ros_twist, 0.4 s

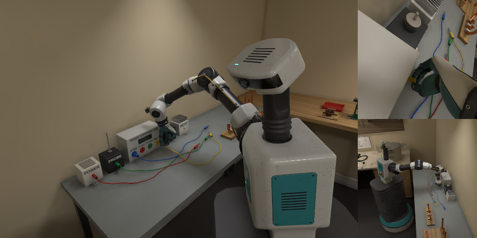R 443 -547 48, 22 23 -95, -61 -72 -32, 7, tips 15 34 124, 24 58 125, 6 55 126, -10 42 56, -22 41 51. Base. Camera 226 501 661, 11 -91 -40, -99 -10 -4

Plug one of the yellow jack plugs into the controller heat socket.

twist: {linear: {x: 0.044, y: -0.034, z: 0.001}, angular: {x: 0.01, y: 0.00, z: 0.00}}
gripper: {position: 0.000}
thumb: {thumb_x: 0.003, thumb_y: 0.021, thumb_z: -0.012}
index: {index_x: -0.003, index_y: -0.008, index_z: -0.004}
middle: {middle_x: -0.001, middle_y: -0.011, middle_z: -0.007}
ring: {ring_x: 0.000, ring_y: 0.000, ring_z: 0.000}
little: {little_x: 0.000, little_y: 0.000, little_z: 0.000}
cmd_vel: {linear: {x: 0.000, y: 0.000}, angular: {z: 0.000}}
